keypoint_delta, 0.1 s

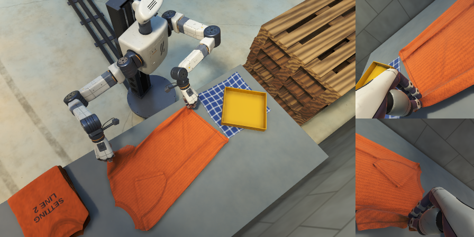R -313 1078 272, 0 100 0, 39 1 -92, 0, tips 13 39 125, 19 51 126, 4 51 125, -13 47 122, -28 49 109. L 83 1145 591, 0 100 0, -67 0 74, 0, tips 15 -38 126, 22 -52 126, 4 -53 126, -13 -47 121, -27 -49 110. Base. Camera 2006, 2 91 40, 100 -2 0

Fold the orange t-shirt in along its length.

R504494497500500499500500499t503522491i500487495m500496498r500500500l500501500 L502497499499500500499500500t502477491i499511496m500506497r500500500l500500500 B500500500
